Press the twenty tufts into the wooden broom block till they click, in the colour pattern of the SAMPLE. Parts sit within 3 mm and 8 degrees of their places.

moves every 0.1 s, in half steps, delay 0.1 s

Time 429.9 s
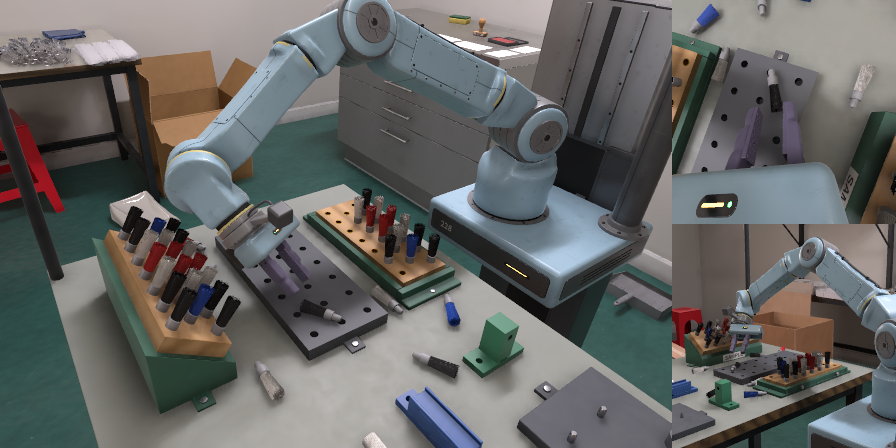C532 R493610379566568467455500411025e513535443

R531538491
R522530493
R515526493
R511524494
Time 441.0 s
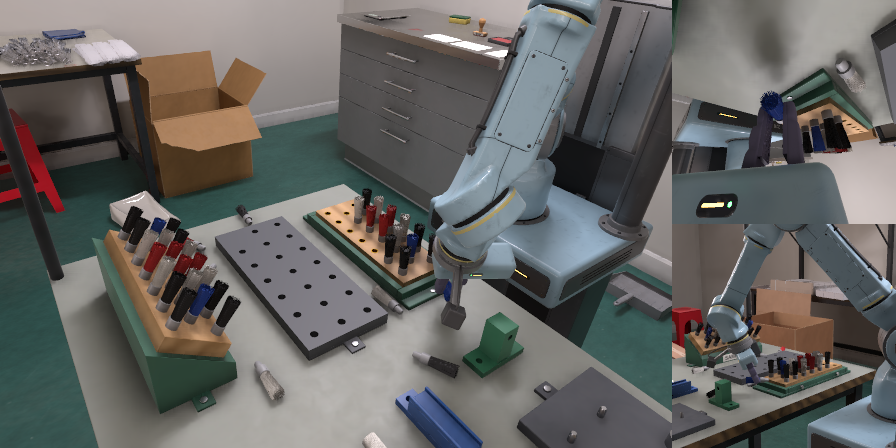C532 R547614390501593536400502498013e578502410

R471432545466490488500
R471440545465490491500
R470456546465488491500
R470472546467488490500
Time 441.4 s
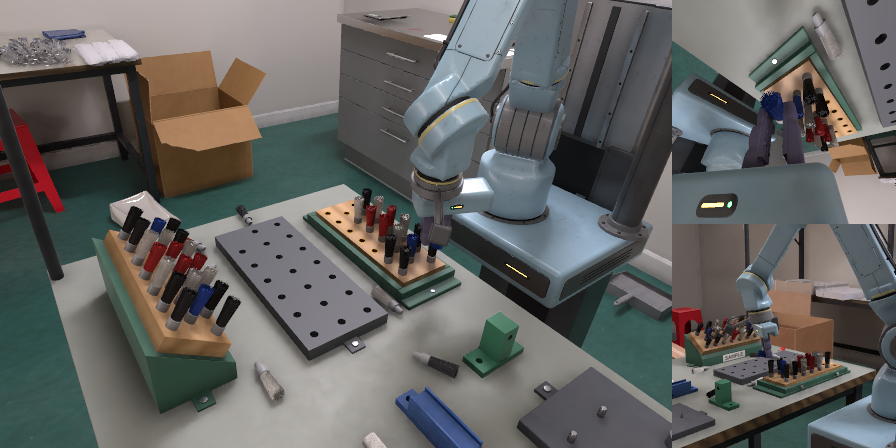C532 R542601398506599515401508490013e576489434

R470486546466490488500
R470494546464490490500
R470498546464488490500
R470500546466486488500
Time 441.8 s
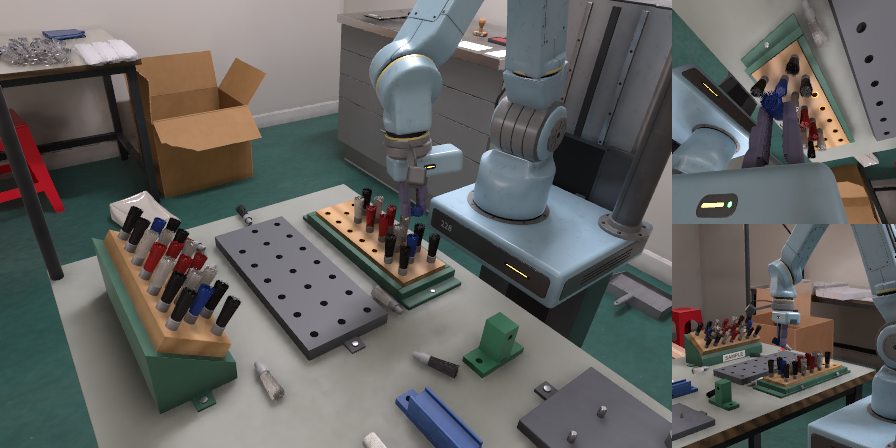C532 R534595410514598487403511478013e573485448

R470500546466488488500
R470500546465488491500
R471500548465488491500
R471500545464488490500
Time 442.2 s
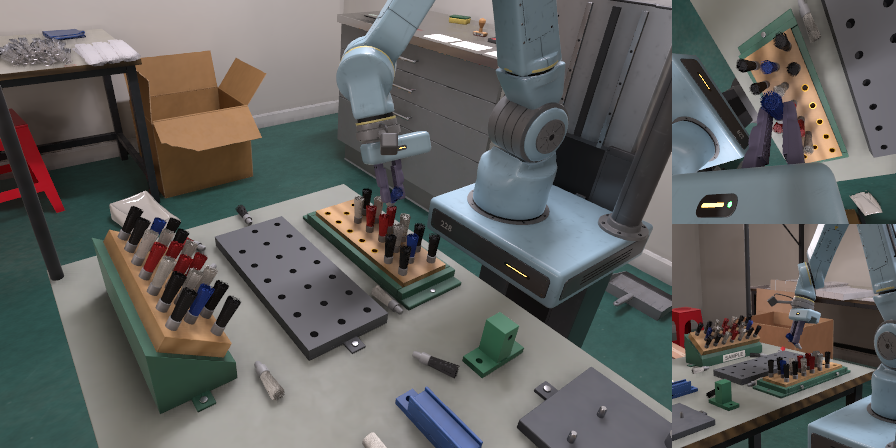C532 R528595420524590464406511467013e565486457

R471500545464488490500
R473500546465486491500
R471500545467488490500
R471502545466488488500
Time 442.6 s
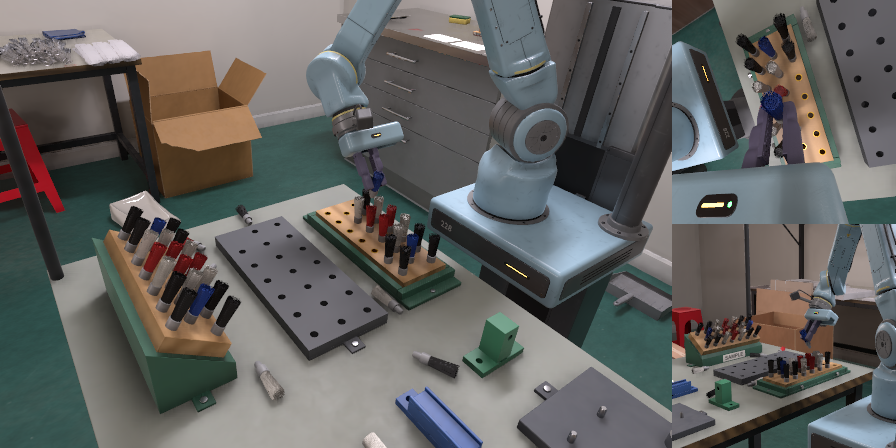C532 R522595430534575444410508456013e553491465

R471504548464488490500
R471510545465488491500
R475522540471490492500
R479536531477492493500
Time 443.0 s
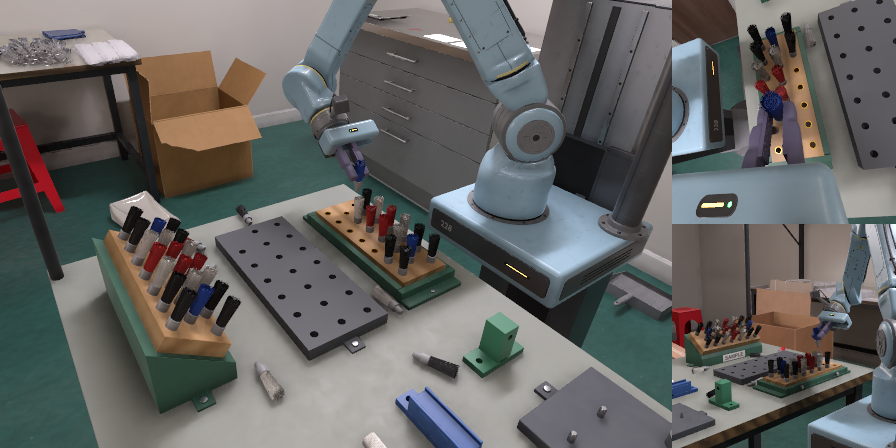C532 R516596440544556430415502447013e539499476

R487542523484494495500
R493542513490496497500
R496538505
R498532501
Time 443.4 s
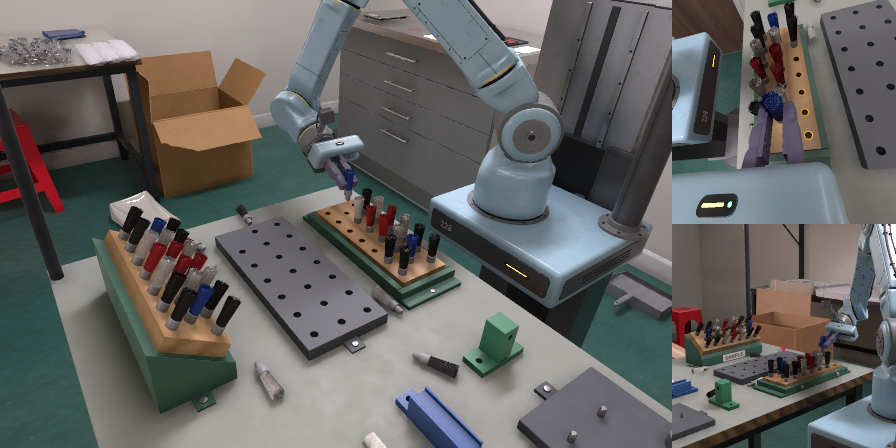C532 R513603445550545426417498444013e527510484

R500518500500500500500
hold
hold
hold
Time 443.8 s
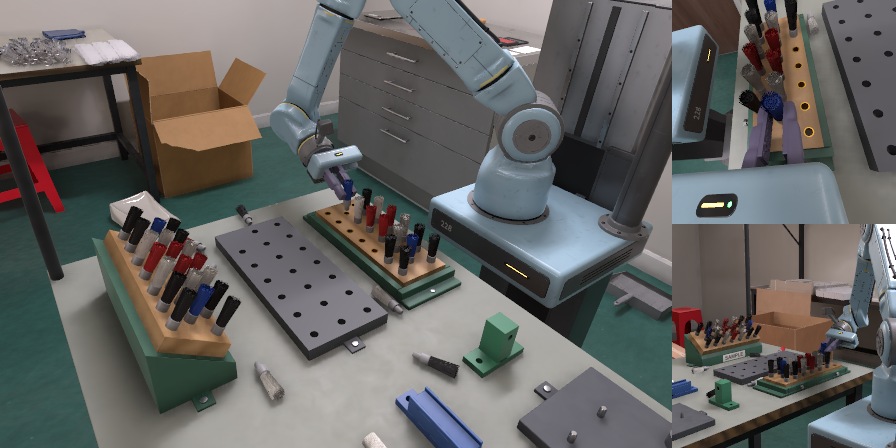C532 R512608445550544425418498443013e524513485

R500504500
R500508500
R500510500
R500510500
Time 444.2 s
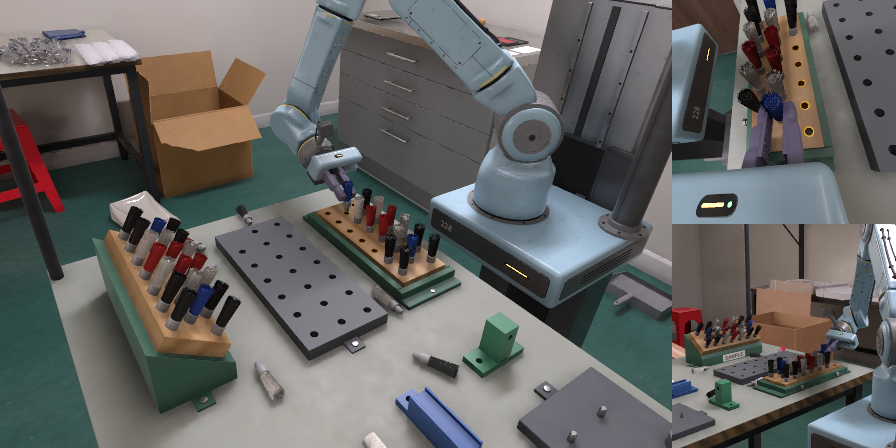C532 R512609445550544425418498443013e524514485

R500514500e493510508
R500518500
R500522500
R500524500
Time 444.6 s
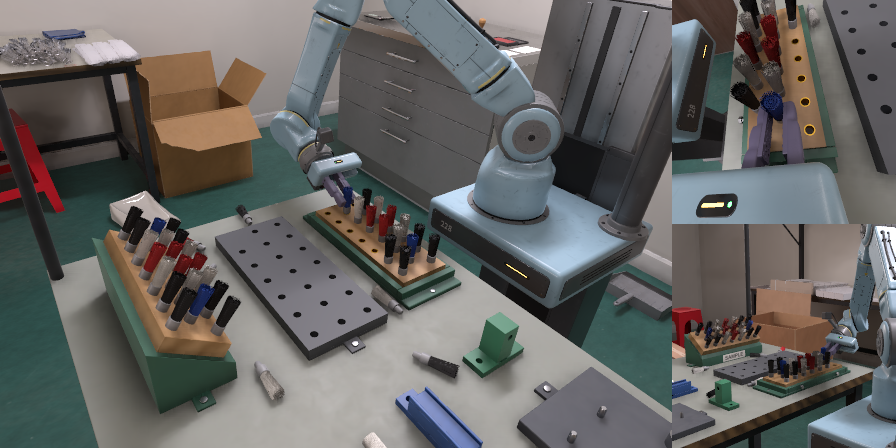C532 R512612445550544425418498443013e522516486

R500520500
R500520500
hold
hold
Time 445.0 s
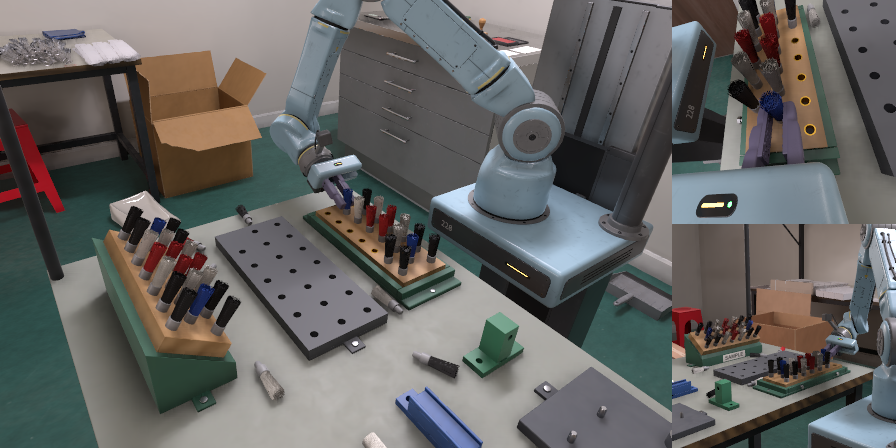C532 R512613445551542425417499444013e521518486

R500508500
R500500500
R500498500
hold
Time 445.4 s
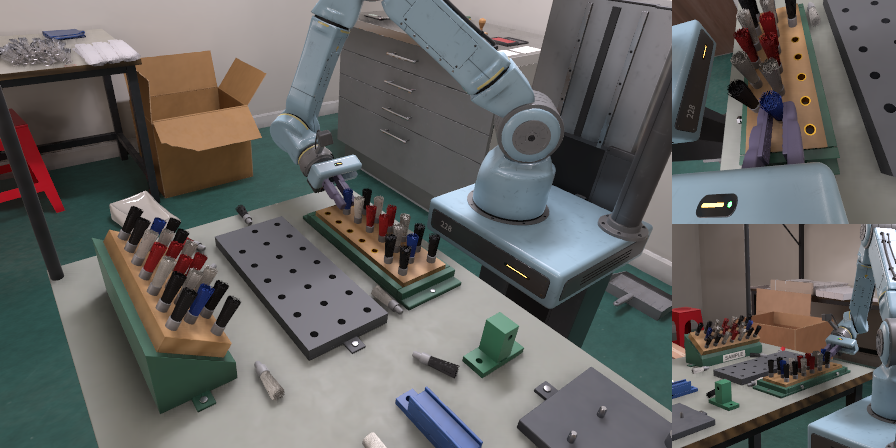C532 R513613445550543425418498443013e521517486

hold
R500498500501500502512
hold
R500498500
hold
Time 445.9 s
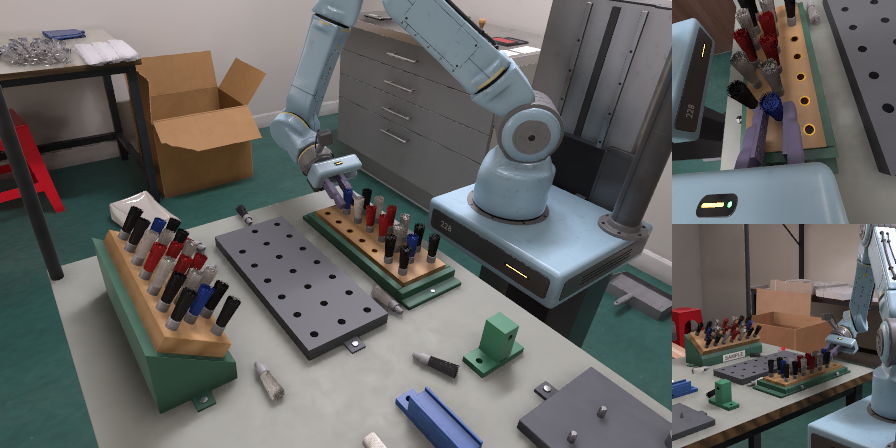C532 R512613445550544426417498444024e522517485

R499498498
R495494496499500498500
R495482496
R498466497
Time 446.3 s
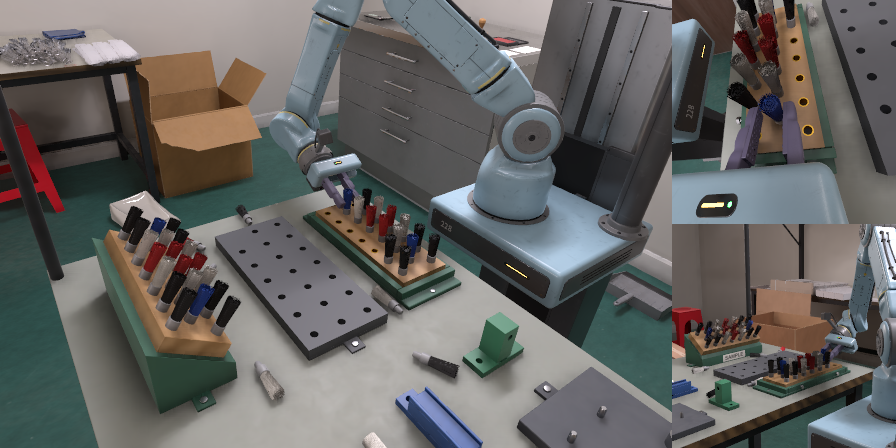C532 R512613445550544425418498444025e522516485

R499452498
R496448498500502500500
R485454491503506500500
R471466482504512502500
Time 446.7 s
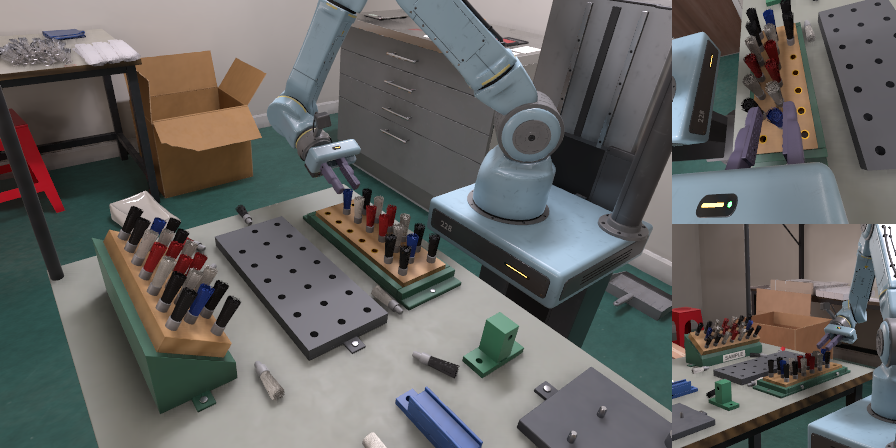C532 R511605444550544425417498444025e527510484

R456482473507520502500
R443492466508528504500
R434496460511532504500
R431500460512532506500
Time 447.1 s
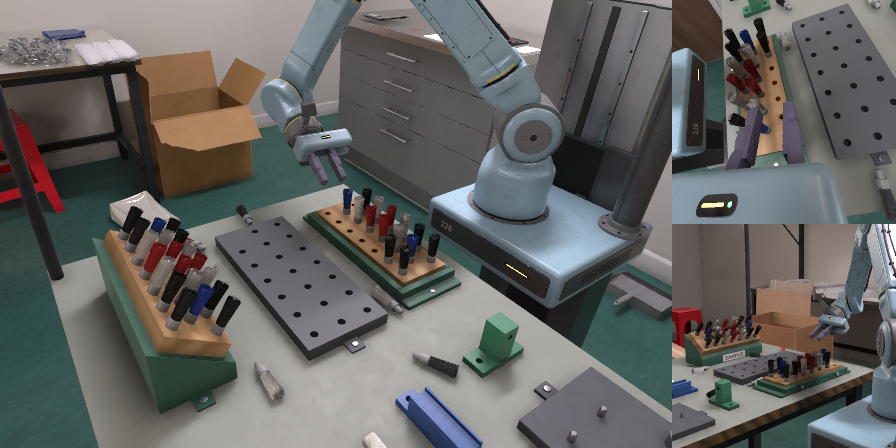C532 R502598439538549421410499456025e530507480

R431500460512532506500
R431500460511534504500
R431500460511534504500
R431502460512534506500
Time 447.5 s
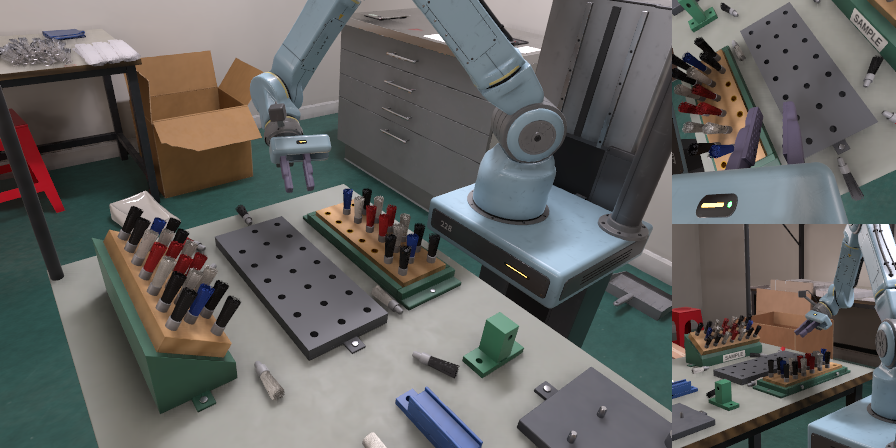C532 R487598430517556419402499479025e530506472

R433504458512532506500
R434508460512532506500
R431520460512534506500
R431536460512534506500
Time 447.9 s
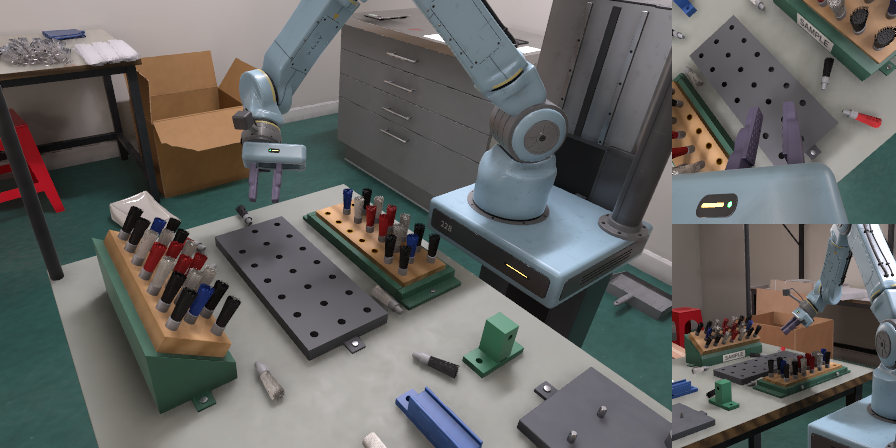C532 R472599421496564423400496502025e530507463

R436546463509530505500
R444550467509528505500
R455546474508524504500
R468538482507516502500
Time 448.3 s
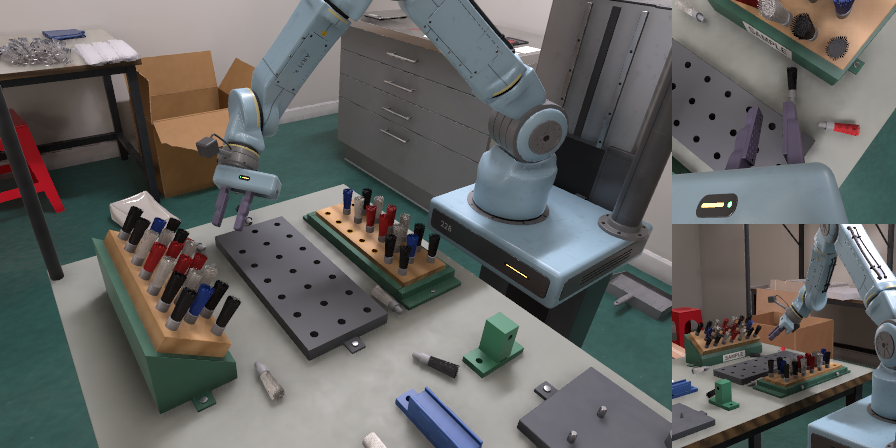C532 R459608413477569431403492524025e526512453

R483528491504510502500
R493512498
hold
hold
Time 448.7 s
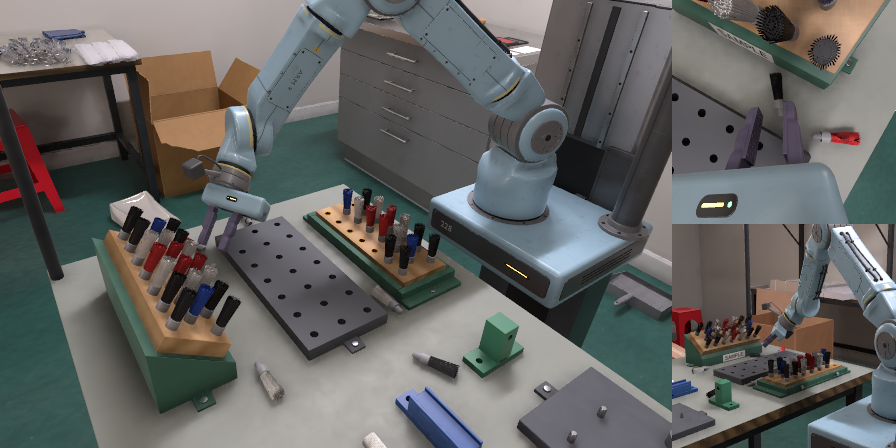C532 R454613411471570435406490532025e524516449

hold
R495518486
R489534476500502500500
R489540473
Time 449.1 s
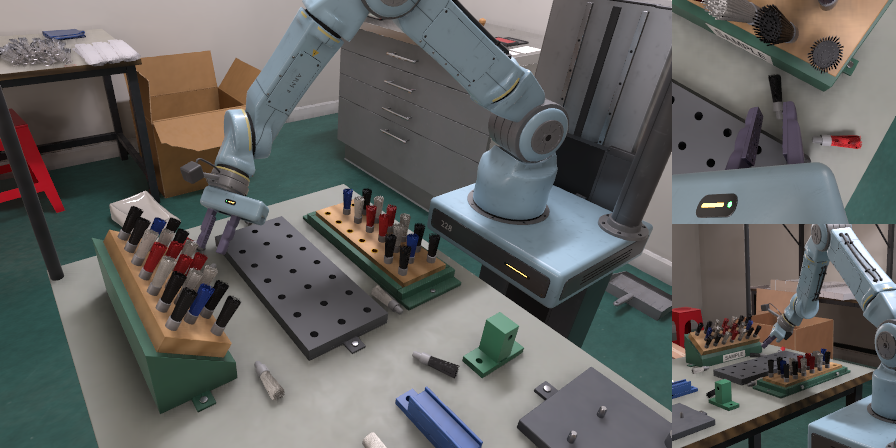C532 R454614410470570435406489532025e523517448

R491530479
R493528485
R494526489
R496516495
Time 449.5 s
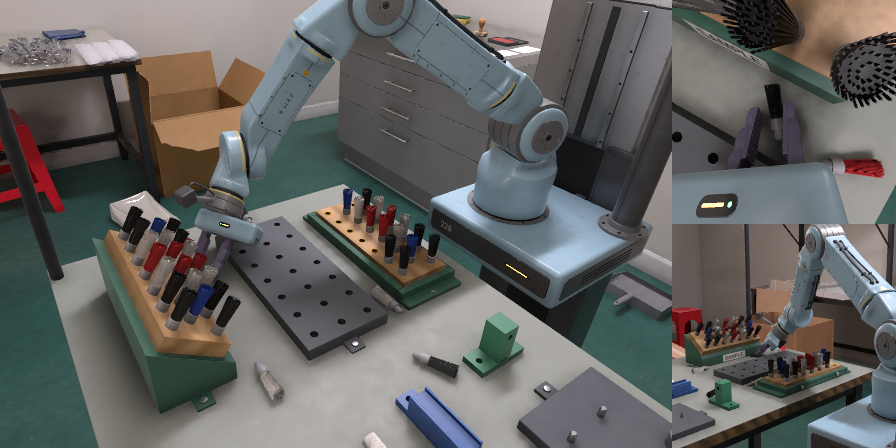C532 R452622405470570436406490532025e519523445

hold
hold
R500502500500500500475
hold
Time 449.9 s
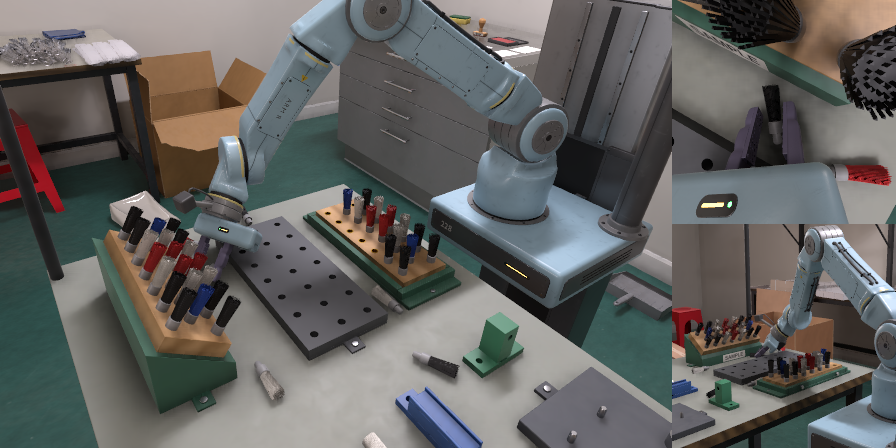C532 R451624404470570436406489532025e518525445

hold
hold
hold
hold
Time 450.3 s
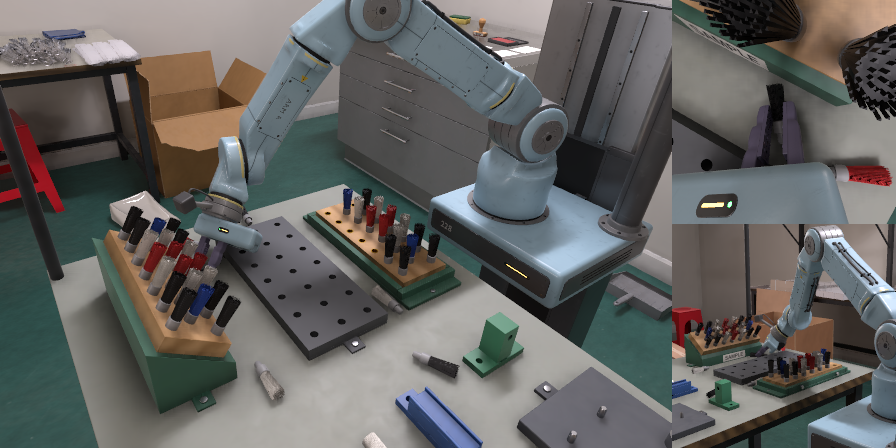C532 R451624404470570436406489532013e518525445

hold
hold
R503484500
R507468500500498500500
R520462500500492500500
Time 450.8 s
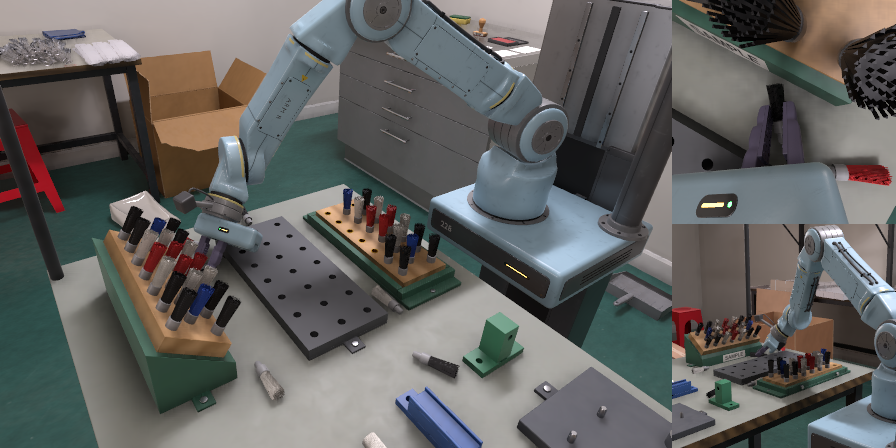C532 R451624404470570436406489532013e519524445

R536470500500484500500
R554480501500478500500
R567488502500472500500
R574494501500468500500
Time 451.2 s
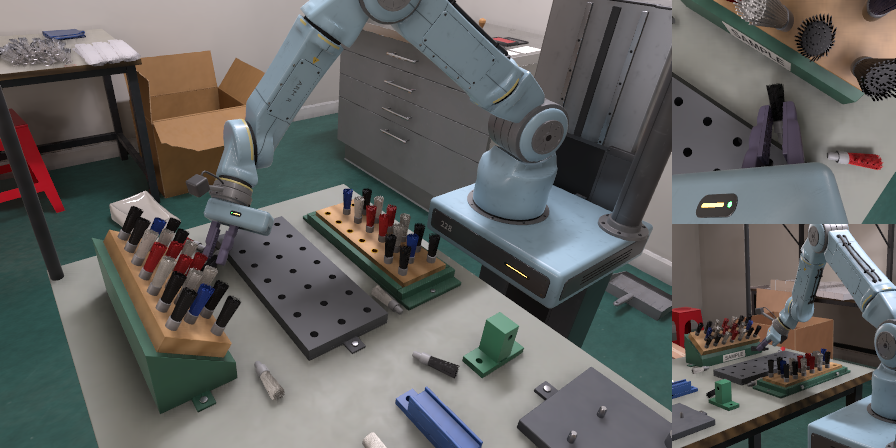C532 R459617405477570433403489523013e523518447

R574500501502470499500
R567504502502472499500
R557504502499476498500
R541508501499482498500
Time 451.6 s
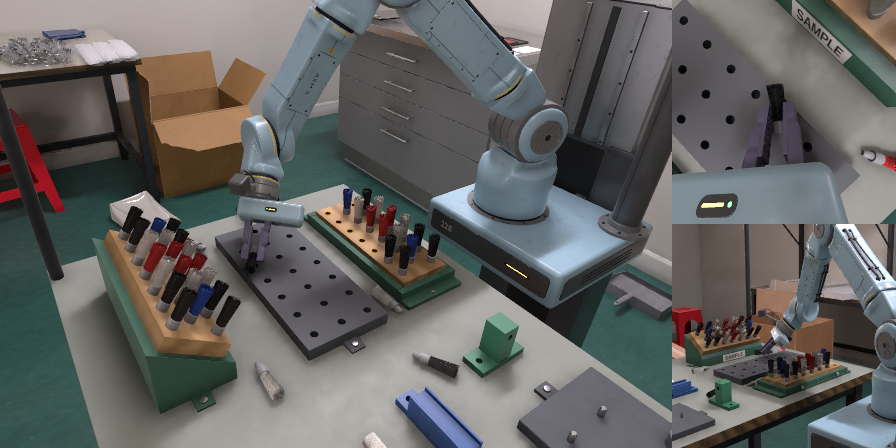C532 R473616405490571430401489503013e526514450

R528512501500488500500
R513514500500494500500
R506510501
R500506500
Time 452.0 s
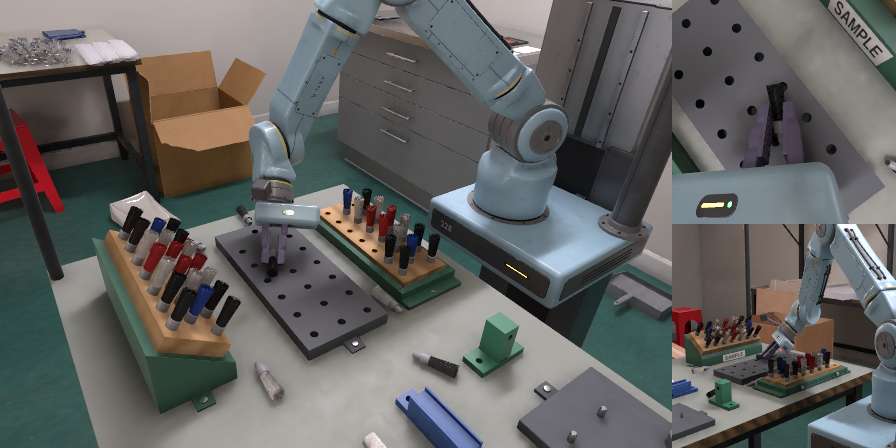C532 R481618405499570429401490491013e525514451

hold
hold
hold
R500500500500500500512
hold
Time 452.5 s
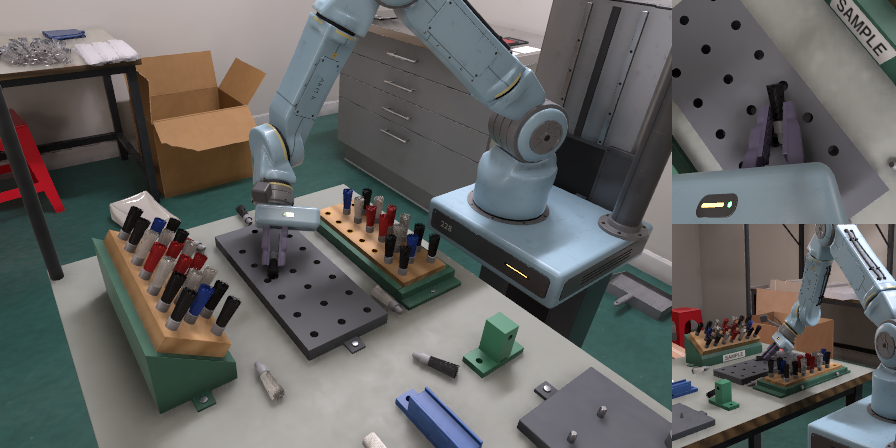C532 R481619405499570429401490491013e525514451

hold
hold
R499498498
R494492499
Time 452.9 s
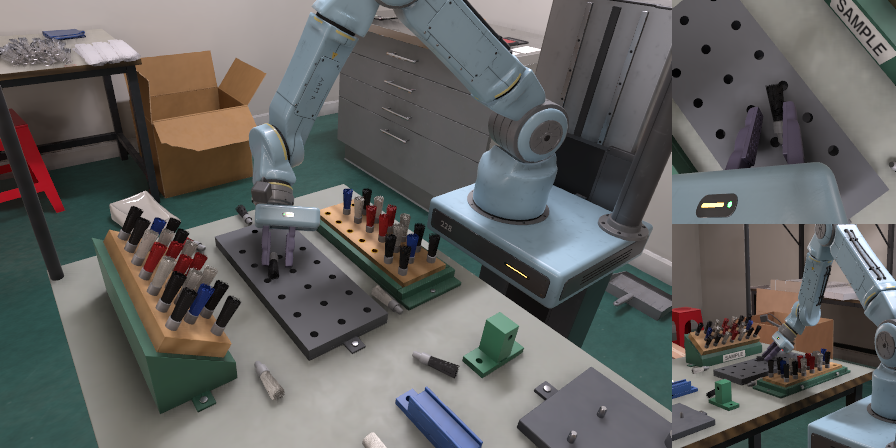C532 R481619405499570429401490491025e525514451

R494480499506500501500
R497466500513500500500
R500456497523502500500
R500456497533502500500
